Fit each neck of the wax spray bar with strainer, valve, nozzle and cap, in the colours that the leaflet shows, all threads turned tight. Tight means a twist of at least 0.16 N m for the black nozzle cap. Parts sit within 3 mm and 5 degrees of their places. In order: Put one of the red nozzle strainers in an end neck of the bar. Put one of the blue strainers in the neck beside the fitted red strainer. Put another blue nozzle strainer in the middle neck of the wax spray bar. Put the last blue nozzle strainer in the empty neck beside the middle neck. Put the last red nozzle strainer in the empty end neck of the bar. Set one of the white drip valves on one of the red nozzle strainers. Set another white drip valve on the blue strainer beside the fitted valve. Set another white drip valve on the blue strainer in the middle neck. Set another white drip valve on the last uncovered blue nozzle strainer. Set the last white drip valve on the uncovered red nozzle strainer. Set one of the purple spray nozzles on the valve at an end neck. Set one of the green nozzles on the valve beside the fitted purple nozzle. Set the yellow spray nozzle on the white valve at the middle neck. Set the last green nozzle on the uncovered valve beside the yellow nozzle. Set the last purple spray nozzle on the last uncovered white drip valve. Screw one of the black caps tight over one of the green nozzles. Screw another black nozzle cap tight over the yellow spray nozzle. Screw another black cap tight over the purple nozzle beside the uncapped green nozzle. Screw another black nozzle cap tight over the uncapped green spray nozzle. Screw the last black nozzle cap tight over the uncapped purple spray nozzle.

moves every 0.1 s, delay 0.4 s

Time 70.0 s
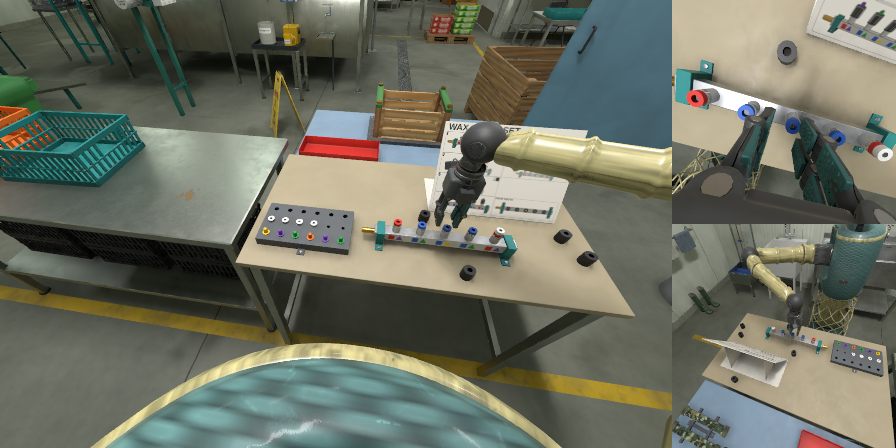C548 R569631374500600500599500486034e660555299

R449503507
R449505508
R449504508
R449504507
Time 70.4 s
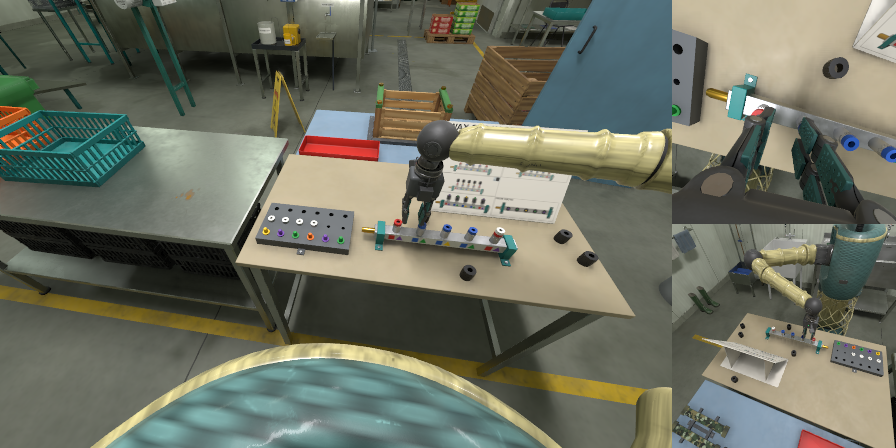C548 R547633377501600500599499486034e646553315

R449505507e461505529
R450506508
R450507508
R450507507
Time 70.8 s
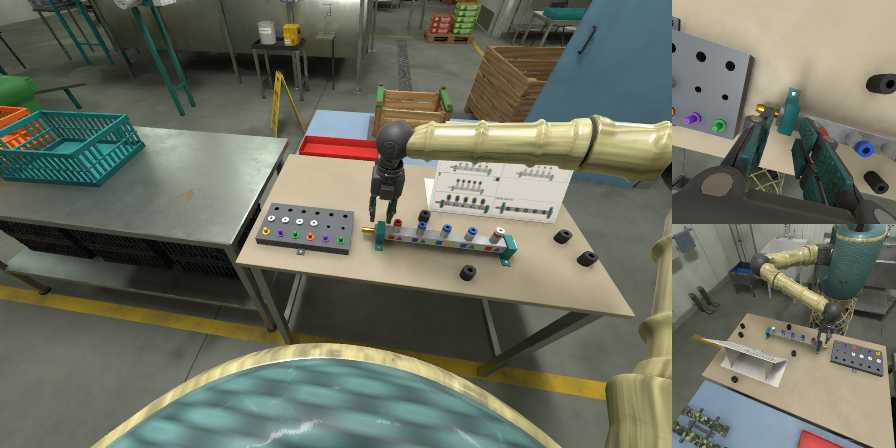C548 R524635380500600500599500486034e628552330

R450509507
R453511507
R458512507e461512517
R469512505
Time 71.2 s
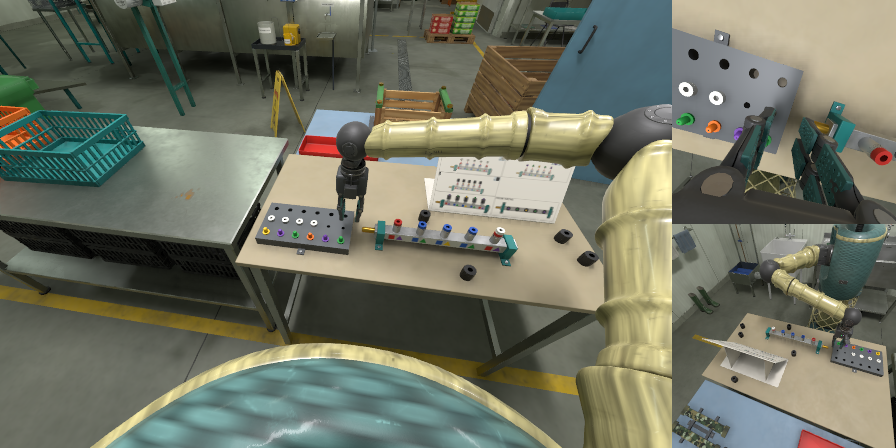C548 R501637384500600500599500486034e609554342

R481511503
R493507501
R499502500
hold
